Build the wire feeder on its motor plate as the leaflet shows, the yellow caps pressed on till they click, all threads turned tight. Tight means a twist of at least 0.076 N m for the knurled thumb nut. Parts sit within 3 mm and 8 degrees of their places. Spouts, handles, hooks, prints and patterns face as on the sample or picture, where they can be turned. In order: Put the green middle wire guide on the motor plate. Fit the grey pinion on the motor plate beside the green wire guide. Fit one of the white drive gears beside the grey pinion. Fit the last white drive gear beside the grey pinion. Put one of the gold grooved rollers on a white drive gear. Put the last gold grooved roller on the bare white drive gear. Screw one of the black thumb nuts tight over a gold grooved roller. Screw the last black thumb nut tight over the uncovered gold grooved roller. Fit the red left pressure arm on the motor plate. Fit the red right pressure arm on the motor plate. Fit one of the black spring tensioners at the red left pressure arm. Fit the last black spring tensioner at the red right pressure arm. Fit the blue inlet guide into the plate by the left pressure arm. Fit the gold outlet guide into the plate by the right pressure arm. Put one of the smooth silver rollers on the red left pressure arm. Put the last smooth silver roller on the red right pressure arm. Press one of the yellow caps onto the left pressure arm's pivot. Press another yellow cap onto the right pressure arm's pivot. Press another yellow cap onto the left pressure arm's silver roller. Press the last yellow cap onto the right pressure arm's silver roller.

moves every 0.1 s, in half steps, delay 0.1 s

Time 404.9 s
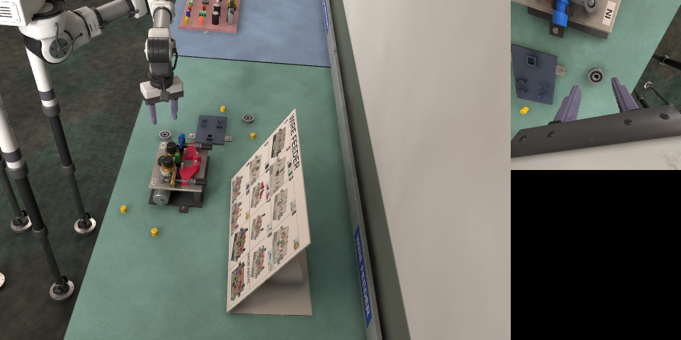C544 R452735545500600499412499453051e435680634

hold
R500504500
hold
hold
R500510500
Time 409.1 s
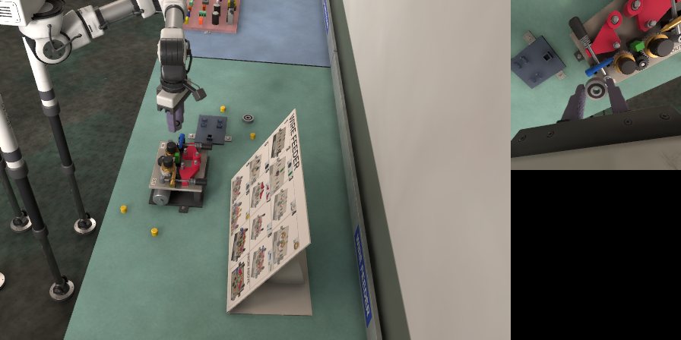C544 R465721522500600500470500405035e449666610

R532508443500468500500
R525516454499474498500
R515522471498484499500
R507522488498492501500
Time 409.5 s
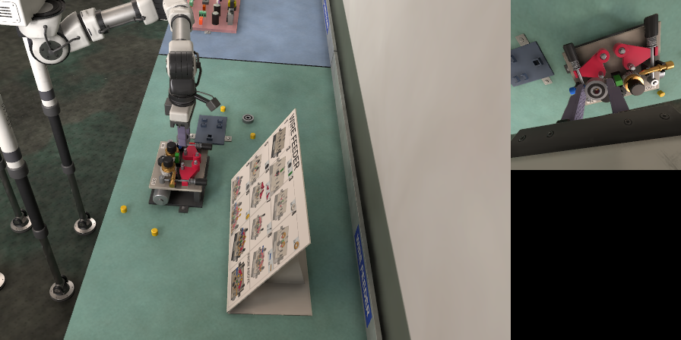C544 R472723509500600500495500400035e454666597

R503514497500496500500
hold
hold
hold
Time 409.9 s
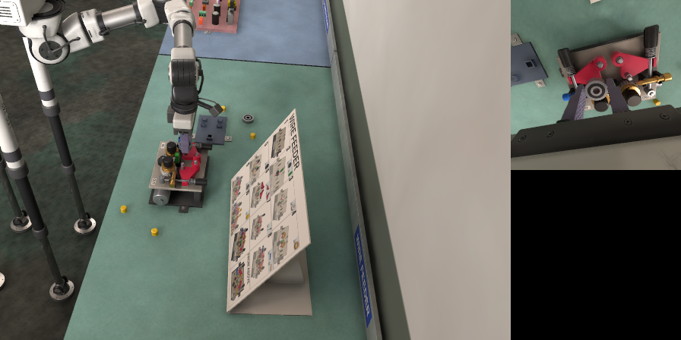C544 R473726508500600500497500400035e454667597

hold
R499500498
R499502498499500498500
R499504498
R500506500
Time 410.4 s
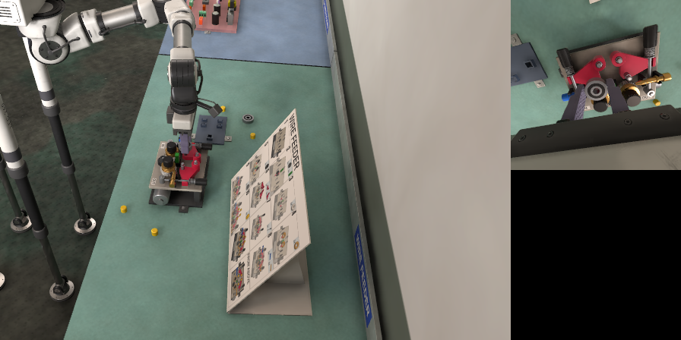C544 R473726508501600499497499400035e454667597

R500508500
R500510500
R500510500
R500512500
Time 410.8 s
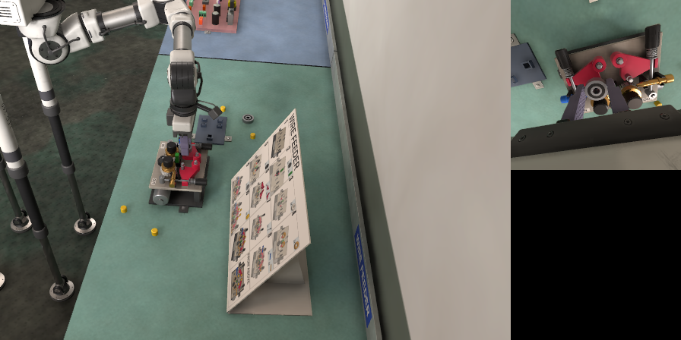C544 R473728508501600499497499400035e455668597

R500512500
R500512500
R500510500
R500510500
